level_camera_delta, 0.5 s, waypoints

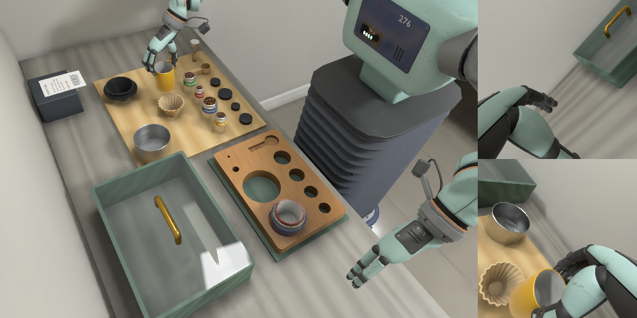R -164 615 784, 0 100 0, -79 0 -61, 50, tips 13 6 105, 18 69 105, 3 68 105. L 266 529 207, 0 100 0, 85 0 53, 81, tips 13 10 103, 18 -89 104, 3 -89 105. Base. Camera 1529, 6 79 61, 100 -8 0

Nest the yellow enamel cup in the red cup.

R620477356500477499485t501517499i500489499m500493499 L500500499500500500500 B500500500
